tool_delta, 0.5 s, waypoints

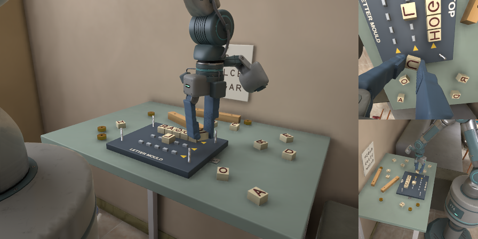R 73 240 603, 1 100 -1, 85 0 52, 28. Base. Camera 311, 1 32 95, 100 -2 0

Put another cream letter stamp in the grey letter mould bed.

R579476512500501450488 B500500500
